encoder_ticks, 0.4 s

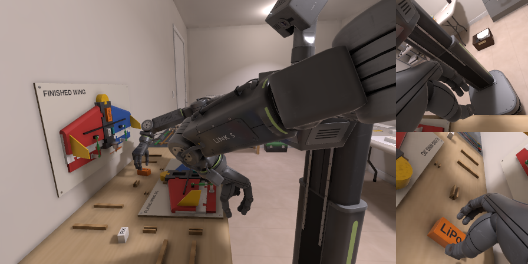R joints 70 45 -88 39 130 -60 -82, 607 -381 47, 0 0 -100, 52 85 0, 43, tips 13 10 105, 20 66 106, 5 65 106, -8 34 55, -18 33 50. L joints 107 50 -125 114 128 -80 -116, 343 200 151, 0 0 -100, 97 25 0, 22, tips 13 -22 104, 20 -56 105, 6 -56 105, -8 -34 55, -18 -33 50. Torso joints 787. Base. Camera 489 564 426, -17 -96 -23, -98 18 -3
2846,2566,1044,2494,3527,1363,1113,43,13,10,105,20,66,106,5,65,106,-8,34,55,-18,33,50,3268,2619,631,3349,3504,1141,728,22,13,-22,104,20,-56,105,6,-56,105,-8,-34,55,-18,-33,50,787,0,0,2048

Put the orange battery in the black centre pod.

2823,2534,1060,2435,3534,1353,1073,30,13,16,105,20,57,106,5,56,106,-8,34,55,-18,33,49,3268,2619,631,3349,3504,1141,728,22,13,-22,104,20,-57,105,6,-56,105,-8,-34,55,-18,-33,50,787,0,0,2048
